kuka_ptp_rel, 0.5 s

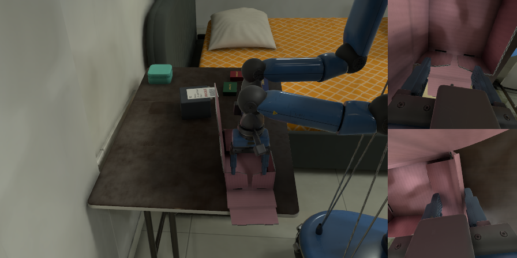R joints -5 2 95 6 -89 15, 475 -160 54, 13 12 -98, -16 -98 -14, 42. L joints -23 19 79 0 -97 -78, 513 31 80, 1 0 -100, -98 19 -1, 75. Torso joints 716. Camera 763 883 828, -10 -82 -57, -99 15 -4

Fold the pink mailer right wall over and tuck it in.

R: PTP_REL {A1 -4.10, A2 1.22, A3 -5.48, A4 -7.25, A5 2.44, A6 3.41}
R: GRIP(42.3)
L: PTP_REL {A1 -0.01, A2 -0.04, A3 0.07, A4 -0.01, A5 -0.02, A6 0.01}
L: GRIP(76.3)
